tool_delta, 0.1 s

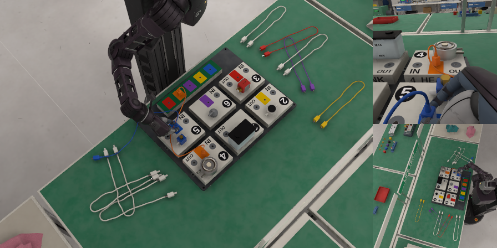R -120 1417 684, 60 73 32, 46 1 -89, 4, tips 13 27 104, 13 51 105, 6 38 53, -8 36 47, -19 35 43. Base. Camera 1486, -5 90 44, 100 5 0

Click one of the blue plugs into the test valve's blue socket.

R497499503500500500496t501511497i501489496m500500500r500499500l500500500 B500500500
